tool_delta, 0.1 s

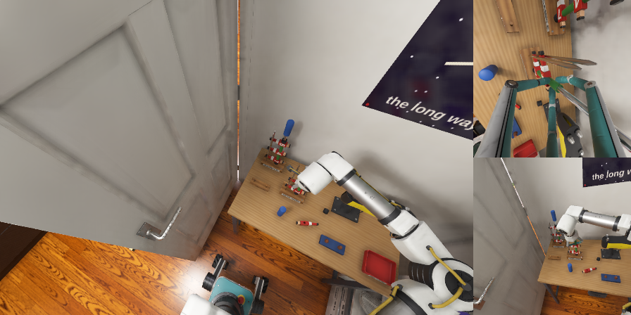R 307 805 348, 24 90 36, 88 -36 32, 14, tips 0 -12 200, 12 8 201, -12 7 200. Base. Camera 984, 0 86 51, 100 1 0

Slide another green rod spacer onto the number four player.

R500500498500500500500t500500499i501500500m500500500
